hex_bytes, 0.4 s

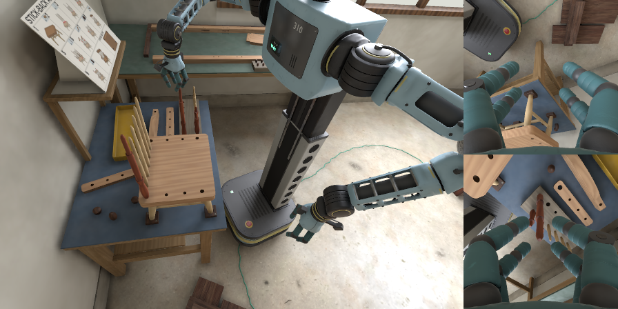R -188 594 853, 0 100 1, -82 0 57, 25, tips 19 -21 131, 19 21 131, -19 21 131, -19 -21 131. L 280 731 300, -19 98 7, -33 0 -94, 50, tips 19 33 131, 19 -33 131, -19 -33 131, -19 33 131. Base. Camera 1595, 7 77 63, 100 -9 0

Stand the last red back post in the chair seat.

8077F397981881A801C5C8008008008008008008008008008008008008008008008008008008EA800800800800800800800800800800800800800800800
